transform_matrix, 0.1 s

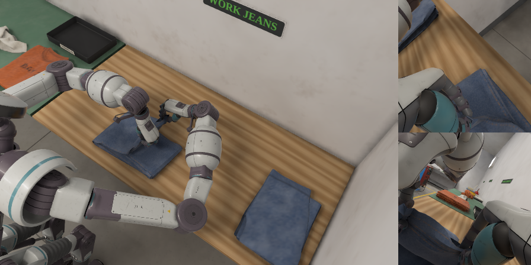R 684 -246 136, -7 43 -90, 8 90 42, 0, tips 19 52 152, 25 71 155, 5 70 154. L 537 -227 137, 13 42 -90, 8 90 43, 0, tips 22 -52 151, 31 -70 154, 6 -70 153. Base. Camera -81 -819 1348, 52 27 -81, 51 -86 4
right matrix: -0.994 0.084 -0.066 0.684 0.048 0.901 0.430 -0.246 0.095 0.425 -0.900 0.136; gripper: 0.000; thumb: 0.019 0.052 0.152; index: 0.025 0.071 0.155; middle: 0.005 0.070 0.154
left matrix: -0.989 0.076 0.127 0.537 0.123 0.901 0.417 -0.227 -0.082 0.428 -0.900 0.137; gripper: 0.000; thumb: 0.022 -0.052 0.151; index: 0.031 -0.070 0.154; middle: 0.006 -0.070 0.153
base: 0.000 0.000 0.000

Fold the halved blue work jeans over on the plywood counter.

right matrix: -0.994 0.083 -0.064 0.683 0.045 0.890 0.454 -0.267 0.095 0.449 -0.889 0.117; thumb: 0.025 0.081 0.138; index: 0.029 0.048 0.145; middle: 0.006 0.060 0.149
left matrix: -0.988 0.068 0.139 0.535 0.124 0.886 0.446 -0.249 -0.093 0.458 -0.884 0.117; thumb: 0.026 -0.080 0.138; index: 0.029 -0.051 0.146; middle: 0.006 -0.062 0.149
